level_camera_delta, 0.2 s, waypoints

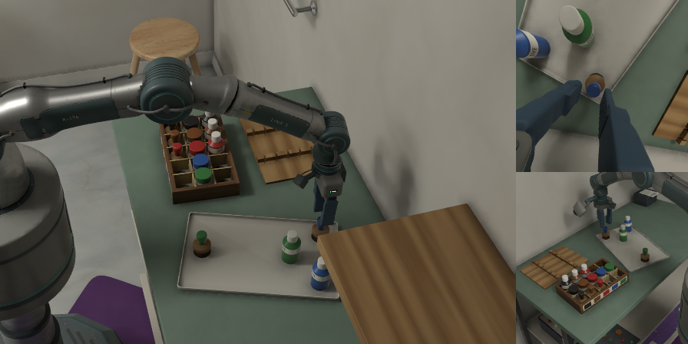R 201 1338 1185, 0 100 -1, -22 1 98, 34. Base. Camera 1432, 3 72 70, 100 -4 0

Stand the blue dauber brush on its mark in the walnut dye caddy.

R500511499500499501500 B500500500
